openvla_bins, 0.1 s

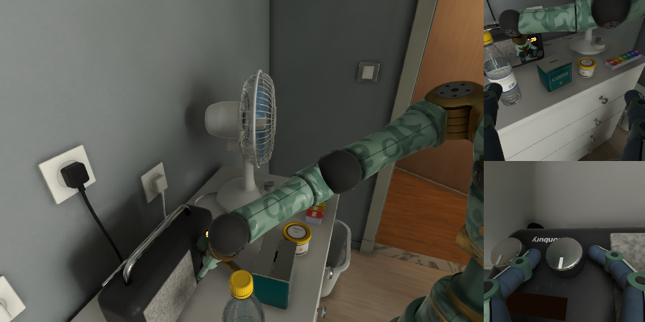R -73 223 564, -29 59 75, -49 58 -65, 33, tips 0 -22 96, 0 22 97. L 266 150 274, -57 -14 81, 81 -23 54, 83, tips 0 50 96, 0 -49 97. Camera 521, -5 -88 -48

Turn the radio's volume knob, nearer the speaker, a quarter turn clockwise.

128 128 128 128 128 128 101 128 128 128 128 128 128 128 128 128 128 128 128 255 128 128 128 128 128 128
